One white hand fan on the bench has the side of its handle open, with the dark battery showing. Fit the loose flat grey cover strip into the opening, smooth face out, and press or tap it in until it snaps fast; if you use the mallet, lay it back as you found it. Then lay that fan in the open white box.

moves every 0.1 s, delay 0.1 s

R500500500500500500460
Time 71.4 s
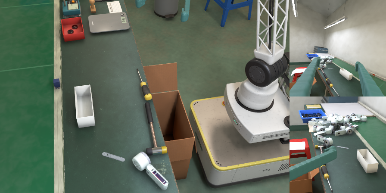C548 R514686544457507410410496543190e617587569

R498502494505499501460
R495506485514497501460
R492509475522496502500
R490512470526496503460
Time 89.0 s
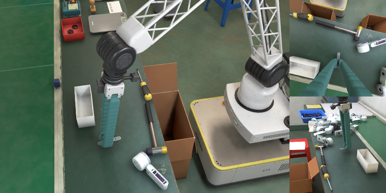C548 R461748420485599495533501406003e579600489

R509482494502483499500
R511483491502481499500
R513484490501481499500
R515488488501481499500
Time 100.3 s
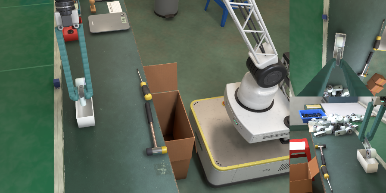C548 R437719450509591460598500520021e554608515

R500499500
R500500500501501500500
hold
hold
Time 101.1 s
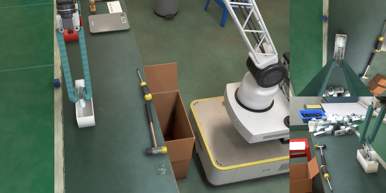C548 R437724451507592461598500519021e554608515

R500526500
R500520500
R500513500
R501509500
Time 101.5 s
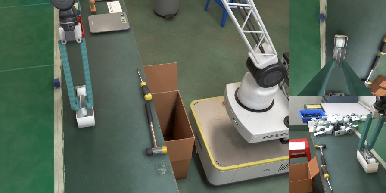C548 R436735451507592461598500518021e552609515

R500505501
hold
hold
R501499500
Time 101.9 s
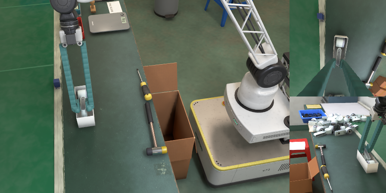C548 R436738451507592461598500518021e552610515

R501500500500500500510
R500500500500500500506
hold
R500499500
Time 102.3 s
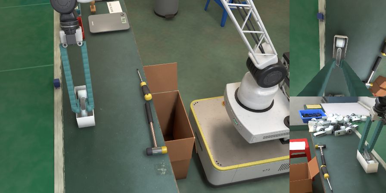C548 R436739451507592461598500518024e552610515

R501497500
R503485501
R506470503
R514462506
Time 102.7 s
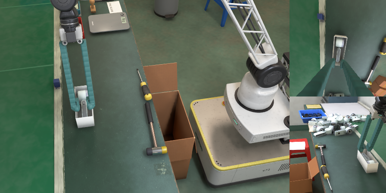C548 R437734451507592462598500518027e553609515

R522462508
R526462510
R526466510
R517479507
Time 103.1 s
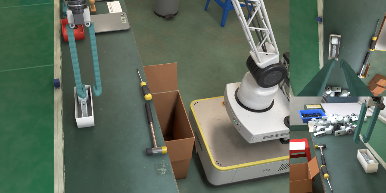C548 R446718454506592461598501518027e564602517

hold
R500500500
R499500500500499499500
hold
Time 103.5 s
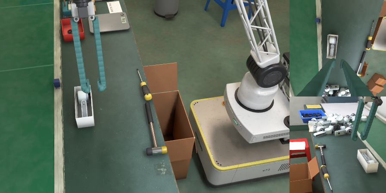C548 R449715456506592462598501518027e568600519

R500500500
hold
hold
hold
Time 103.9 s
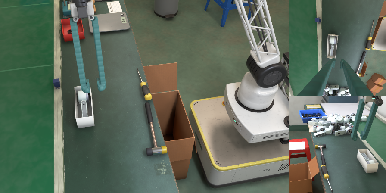C548 R449715456507592462598500519027e567600519

hold
hold
hold
hold
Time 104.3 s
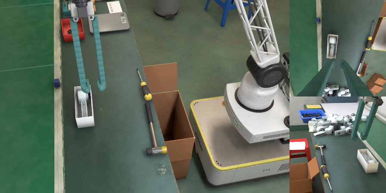C548 R449715456507592462598500519027e567600519

done
